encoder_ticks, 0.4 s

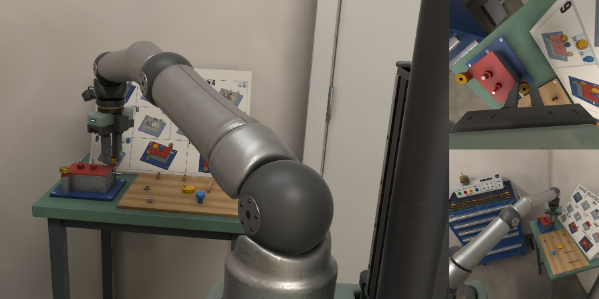R joints 59 71 -3 31 3 78 -28, 413 -629 62, 0 0 -100, -53 -85 0, 21. Torso joints 542. Base. Camera 103 604 502, 2 -95 -31, -100 -4 4
2714,2853,2012,2404,2085,2935,1729,21,542,0,0,2048

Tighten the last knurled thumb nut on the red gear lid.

2695,2853,1939,2408,2154,2936,2259,20,542,0,0,2048
